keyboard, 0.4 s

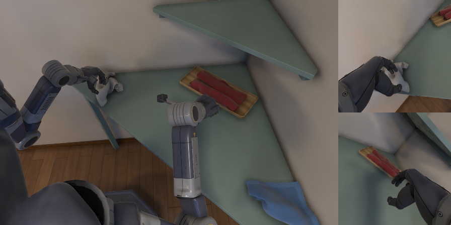R 92 633 446, 10 99 14, 59 -17 79, 40, tips 15 19 124, 24 74 125, 6 74 125, -10 40 66, -22 39 60. L -335 650 625, 3 100 9, -27 9 -96, 39, tips 15 -20 125, 23 -73 126, 6 -74 125, -10 -41 66, -21 -39 60. Base. Camera 776, -4 81 59, 100 5 0

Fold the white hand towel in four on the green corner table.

L> a16 f33 w12 k1 q7 x1
